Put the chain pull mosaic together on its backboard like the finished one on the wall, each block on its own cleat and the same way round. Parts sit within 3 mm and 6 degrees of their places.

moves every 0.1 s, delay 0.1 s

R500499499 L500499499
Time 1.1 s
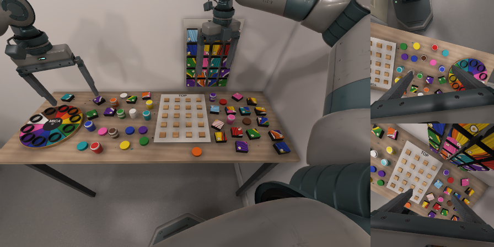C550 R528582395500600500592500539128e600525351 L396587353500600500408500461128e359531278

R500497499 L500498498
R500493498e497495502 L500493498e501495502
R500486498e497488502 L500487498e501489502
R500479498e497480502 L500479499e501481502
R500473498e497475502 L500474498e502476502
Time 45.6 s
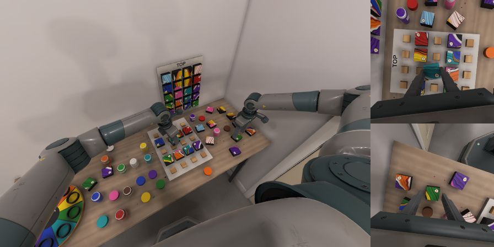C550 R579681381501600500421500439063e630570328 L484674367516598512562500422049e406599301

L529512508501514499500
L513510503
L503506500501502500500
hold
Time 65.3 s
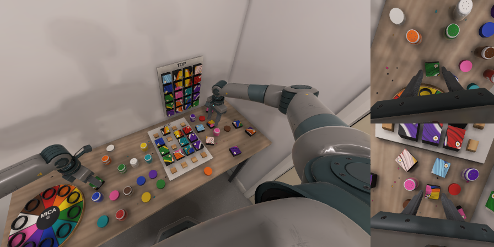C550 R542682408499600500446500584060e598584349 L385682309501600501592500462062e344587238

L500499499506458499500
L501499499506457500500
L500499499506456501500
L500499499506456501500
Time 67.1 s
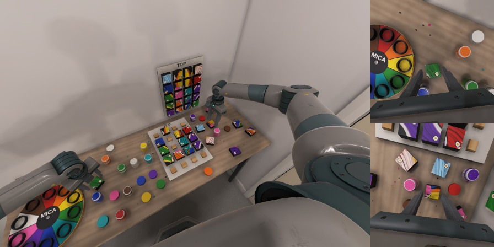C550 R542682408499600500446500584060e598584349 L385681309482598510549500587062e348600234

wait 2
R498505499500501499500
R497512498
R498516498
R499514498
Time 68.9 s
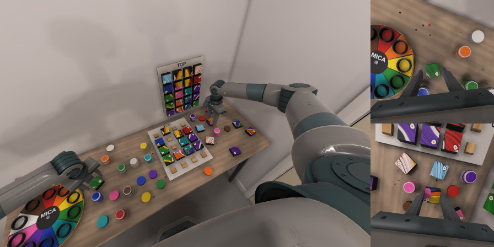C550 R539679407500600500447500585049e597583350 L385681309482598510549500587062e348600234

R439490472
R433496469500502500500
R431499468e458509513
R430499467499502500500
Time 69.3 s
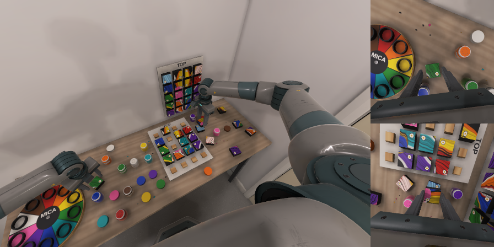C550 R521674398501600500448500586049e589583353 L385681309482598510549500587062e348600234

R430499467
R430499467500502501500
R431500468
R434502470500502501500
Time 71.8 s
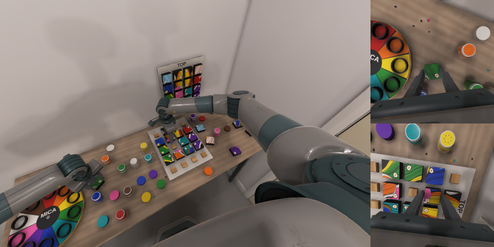C550 R473686376501600500452500588053e552596356 L386688310482598510549500587049e350602235

R504473500500499501500 L509467502500504500500
R510468501500497501509 L521460505500509500500
R525473506500492500500 L540466510500517500500
R541482510500485500500 L559478516500525500500e514503538
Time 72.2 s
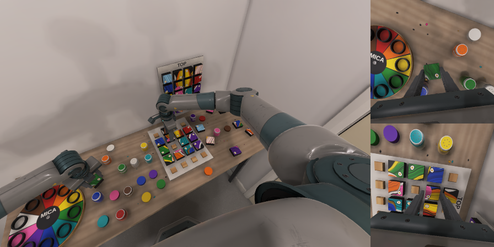C550 R474678377500600500451500587063e556592357 L388679310482598511552500585049e349599236

R559492515500479500500 L573490520500531500500e522509547
R572497518500475500500 L580495522500535500500e529511552
R578499520500473500500 L583498523500536500500e534511554
R580499520500472500500 L584499522500536500500e538510555
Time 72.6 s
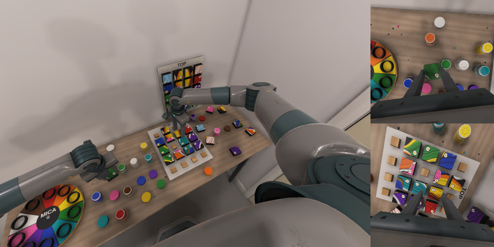C550 R491674381500600501433499575062e571587358 L410673317487598516578500563049e355601251

R579498520500472500500 L583499522500536499500
R579498520500471499500 L583499521500537499500
R579499519500471499500 L583498522500537499500
R579499519500471499500e545483482 L583498522501536499500e549499551
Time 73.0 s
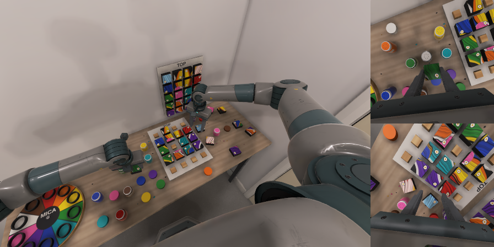C550 R518674389500600500412500548062e592581353 L439674325495598520597500524049e368604270

R579499519500472500500e542483482 L582498522501536499500e552495550
R579498520500472500500 L582498522501536499500
R578498520500471500500 L582498522500537499500
R578499520500471499500 L582498522500537499500
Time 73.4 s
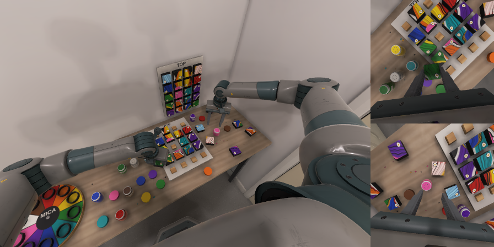C550 R545674396500600500401500516062e608575346 L467673333504598520598500480049e386603287

R577500519500472499500 L582498522501536499500
R574502518500473500500 L582499521501536499500
R563509515501477500500 L581499521501536499500
R548516512501482500500 L577500520501535499500
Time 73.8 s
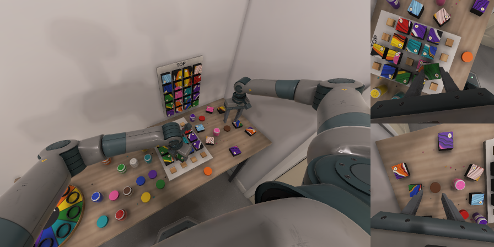C550 R572674403500600499402500483062e617572339 L496673341512598516580500440049e408600301

R529519506501489499500 L565505517501529499500
R513516503 L549510513501522499500
R503510500 L529512508501513499500
L513511503
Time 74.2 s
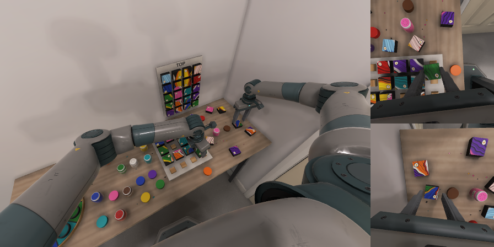C550 R585680407500600500406500467062e618574338 L519675348518598510553499415049e429597307

hold
R499498498
hold
hold
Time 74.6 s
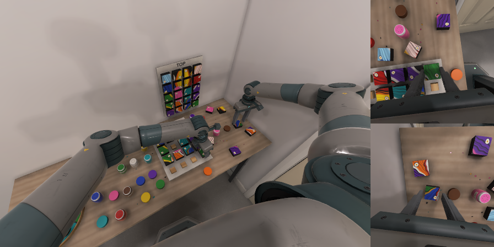C550 R585682407500600500406500467062e618575338 L523678349519598510548500413049e434598307

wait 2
L499499498
hold
L498499497
R499498498 L497499497
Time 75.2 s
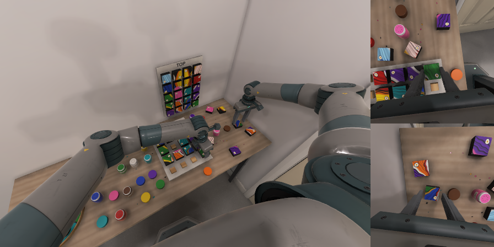C550 R585682407500600500406500467062e618575338 L523678349519598510549500413049e434598307

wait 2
R499498499
R499498499
L500499499
R499500499 L500500499500501500500
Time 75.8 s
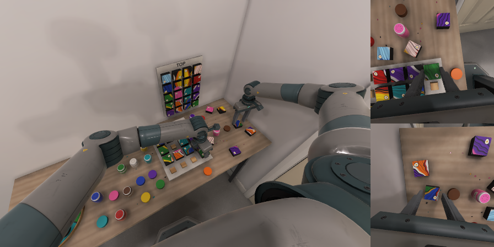C550 R585682407500600500406500467062e618575338 L522678349519598510549500413049e433598307

R499506499500499500500 L500507499500501501500
R500512500 L501513499
R500515500 L501516499
R500513499 L500514500
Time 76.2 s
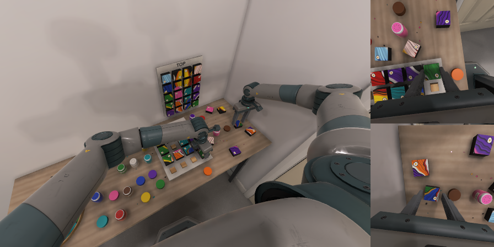C550 R585684407500600500406500466062e617576338 L523681349518598510548500412049e434599307

R500508499500500500500 L499510499
R500503499500500500460 L499505498500500500510
R499500498500500500460 L499501498501500500504
R499499498500500500460
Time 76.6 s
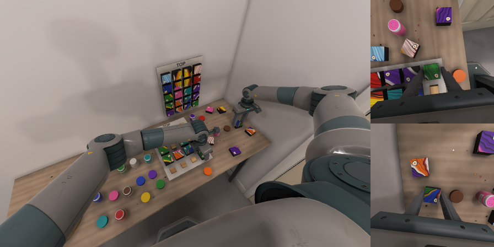C550 R585688407500600500406500466049e616578339 L523685349518598510548500412058e435601306

R499499499500500500490
R500497499500500500490 L499498499
R500489499500500500490 L500491499
R498479497e504488500 L499483499
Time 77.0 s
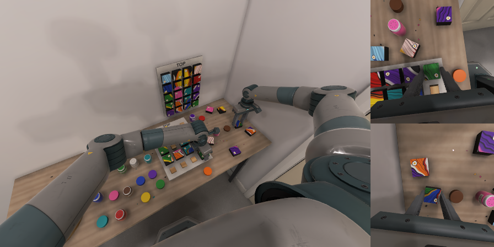C550 R585687407500600500406500466049e616578339 L523685349518598510548501412053e435601306

R492465492 L496471499
R483459484500499500500 L489466497500500500509
R467466470500498500500 L472470494499500501500
R452479458500497500500 L454478492
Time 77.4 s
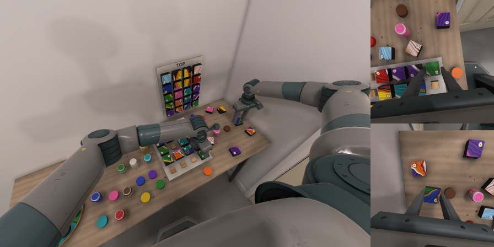C550 R581677404500600500406500465049e619572337 L520676349518598511548501412062e432597307

R441491448499496500500 L434486490499500502500
R436496444499496500500 L422489489499500502500
R434498442499496501500 L415490487498500502500
R434499441500496501500e485508511 L414490487498500502500
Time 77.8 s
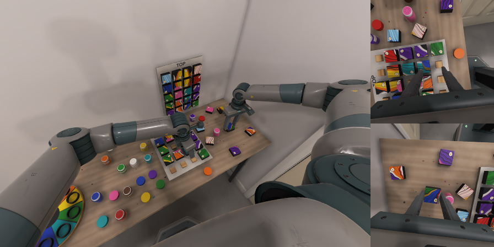C550 R562673387501600500408501461049e621571336 L498671346516598510548501412062e413593306

R435499441500496501500 L414490487498500502500
R434498442499496500500 L414490487498500503500
R434499442499496500500 L414490487
R434499442499496500500 L414490487498500503500
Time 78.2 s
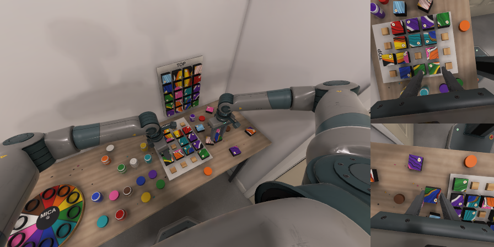C550 R540673367500600500410500457049e616574340 L469668342513599508548501412062e389589297

R435500443500496501500e455523522 L413490487e442478462
R439501445500497501500e451523521 L414490487498500503500
R449507454500497500500 L417490487
R462511465 L425490488499500502500
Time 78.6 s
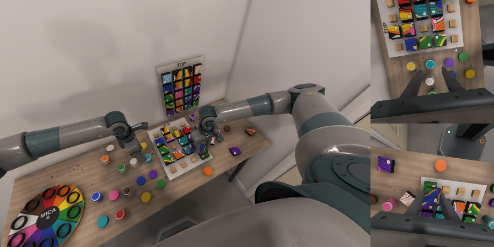C550 R518674348500600500412500453049e602582348 L439664337511599506548500412062e368581284

R477513479 L441493491499500502500
R489510489 L460495494
R497506496 L480497497
R501503499500500501500 L492498498
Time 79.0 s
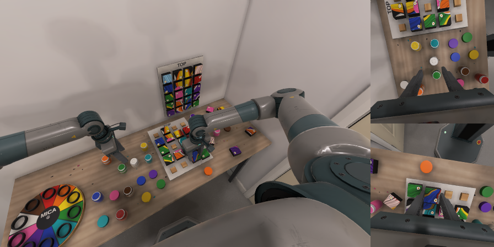C549 R510678341500600500412500452049e592589350 L420662335509599505548500412062e357577272

R501500500
hold
hold
hold
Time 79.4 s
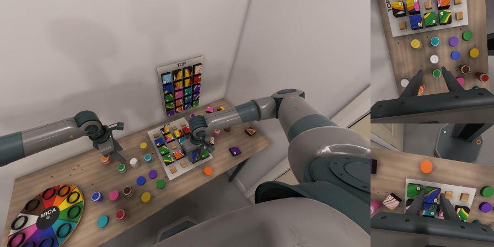C550 R510679341500600500412500452049e592589350 L419662335509599505548500412062e355576271

R500499499
R501500499 L501499499
L502499500
hold
hold
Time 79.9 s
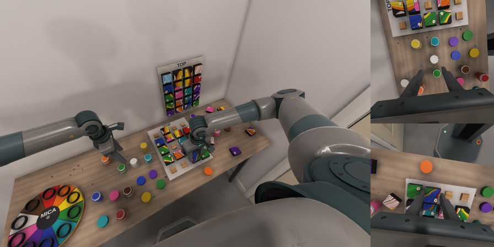C550 R510679341500600500412500452049e592589350 L419662335509599505548500412062e356576271

hold
R500500500
R499506501
R499512501500499499500
R499515501
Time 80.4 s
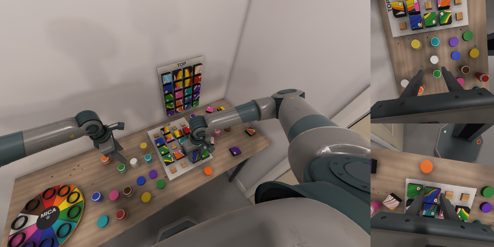C550 R510679342500600500412500452049e592590350 L419662335509599505548500412062e356576272

R499514500
R500510499
R501506499500500500510
R500502499500500500504
